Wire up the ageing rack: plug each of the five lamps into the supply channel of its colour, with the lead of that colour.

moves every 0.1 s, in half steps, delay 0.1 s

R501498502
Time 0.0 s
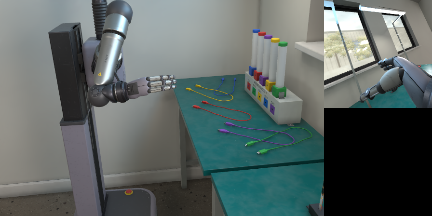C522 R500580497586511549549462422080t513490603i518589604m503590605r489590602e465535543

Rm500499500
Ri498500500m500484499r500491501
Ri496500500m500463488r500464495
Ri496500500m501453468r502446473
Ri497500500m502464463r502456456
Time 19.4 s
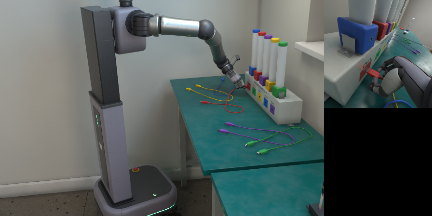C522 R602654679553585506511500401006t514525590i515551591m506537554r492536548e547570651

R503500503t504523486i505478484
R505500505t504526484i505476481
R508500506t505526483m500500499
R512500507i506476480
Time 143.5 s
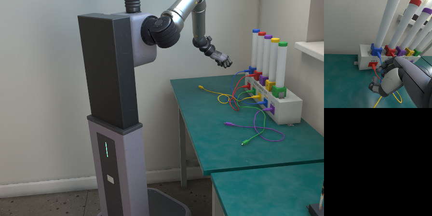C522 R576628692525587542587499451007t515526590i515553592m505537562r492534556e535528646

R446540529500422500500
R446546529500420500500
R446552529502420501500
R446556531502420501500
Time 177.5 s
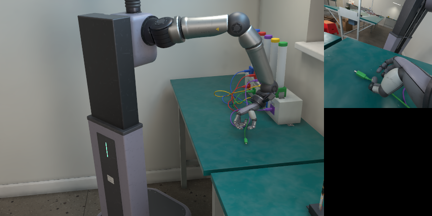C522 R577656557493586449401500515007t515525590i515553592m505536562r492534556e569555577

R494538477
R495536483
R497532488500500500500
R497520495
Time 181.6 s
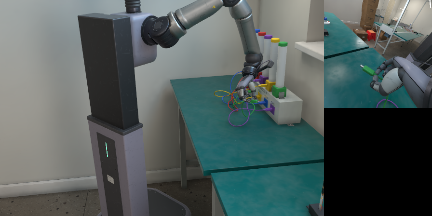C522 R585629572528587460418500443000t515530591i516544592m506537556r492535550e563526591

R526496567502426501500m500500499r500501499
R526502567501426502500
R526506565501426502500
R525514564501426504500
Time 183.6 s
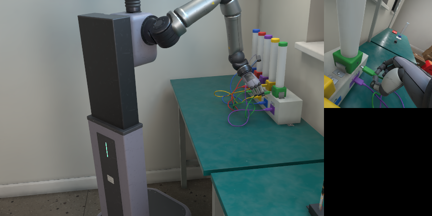C522 R603635599545589502504500400000t514530591i516544592m506537556r492536550e562527609

R507494502500510500500
R509496502
R509496502
R509496502
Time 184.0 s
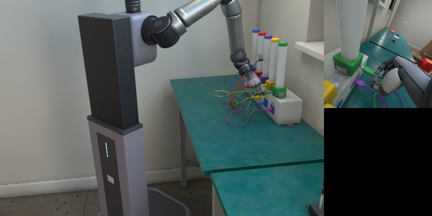C522 R605634599545589500499500400000t514530591i516544592m506537556r492536550e562527608

R509494502
R509492502
hold
R504494501
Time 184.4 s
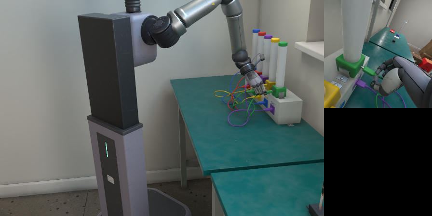C522 R606634599545589500499500400000t513530591i516544592m506537556r492536550e562527608

R502496501t502505498i501495498m500500499r500500499
Rt502506497i501494497m500500498
Rr500500498
Rt501507497i500493496m500500498
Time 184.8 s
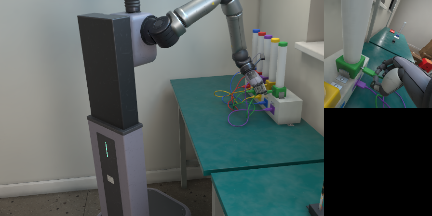C522 R606633598545589500499500400000t514530591i517544592m506537555r492536549e562527608

R505496505
R506496507
R510494506r500501499
R514494507
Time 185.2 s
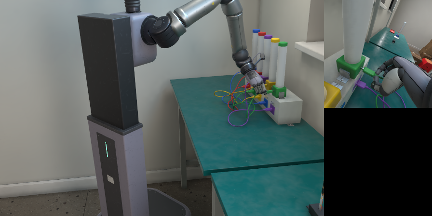C522 R606633599545589500499500400000t513530591i516544592m506537553r492536548e562527608

R518496505
R518498505
R521498507
R521498507
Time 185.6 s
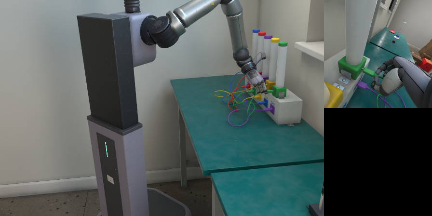C522 R607633599545589499499500400000t513530591i516544592m506537553r492537547e562527607

R516500506
hold
hold
hold
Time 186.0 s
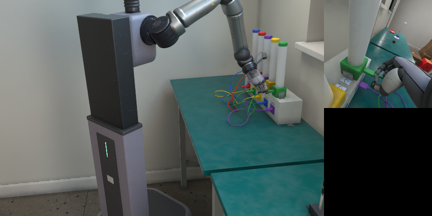C522 R608632599545589499499500400000t513530591i516545592m506537553r492537547e562528607

R505498503
R496498501t503507496
R494498500t502504497i501496497m500500502r500499502
Rt502499499i500503499m500500505r500498505
Rt501496500i499508500m500499507
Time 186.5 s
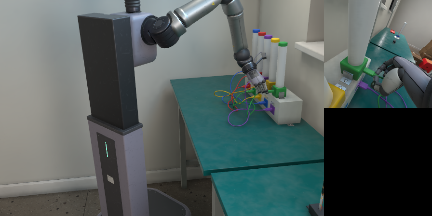C522 R608633599545589500499500400000t513530591i516545592m506537554r492536548e562527607

Rt501495500i499509500m500500504r500498506
Rm499500505
Rt500498500r500500503
hold
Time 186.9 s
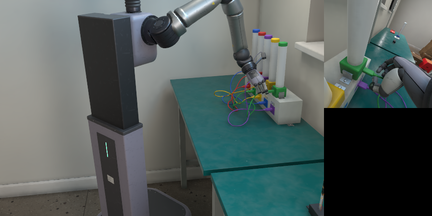C522 R608632599545589500499500400006t514526590i515553591m506537560r492534554e562527607

R496496501m500500501r500500501
R490484501i500499500
R480468501
R460446505
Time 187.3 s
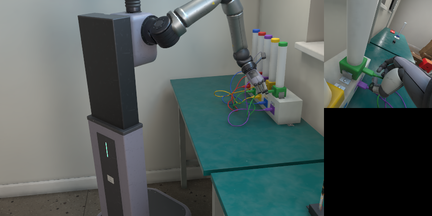C522 R607632599545589500499500400007t514525590i515554591m505537562r492534555e561526607

R439432512
R419424522
R407426533t500496500i499505500
R403432547t499488501i498513500
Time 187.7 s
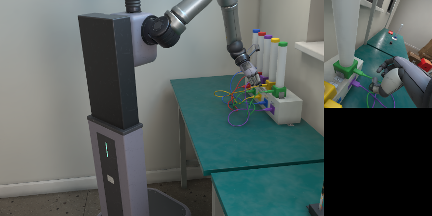C522 R598622601545589500500500400007t514525590i515553591m505537562r492534555e555516605

R404440557t499482505i498521506
R410448566t499482510i498523513
R417456568t500480512i500523511
R433466559500500500500t501482508
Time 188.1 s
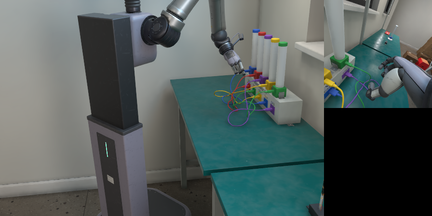C522 R581610611546589500499500400039t513506598i512579602m505537563r492534555e543506607

R450474545i501506500
R470486527t499494500
Rt499497499
R495498505
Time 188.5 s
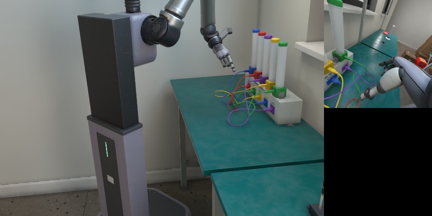C522 R573606618546589500500500400058t513491604i513587605m505537563r492534555e540504609

hold
hold
hold
hold
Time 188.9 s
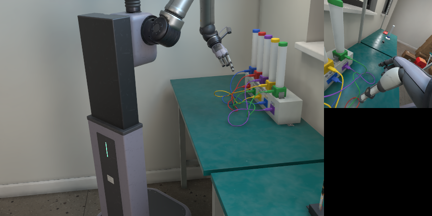C522 R573606618546589500499500400060t513489603i513587605m505537563r492534555e540504609

hold
hold
hold
hold
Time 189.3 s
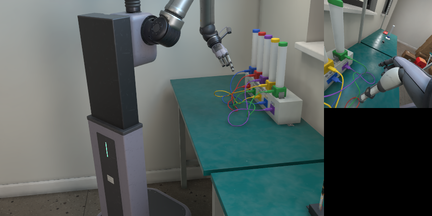C522 R573606618546589500499500400060t513489603i513587605m505537563r492534555e540504609

done
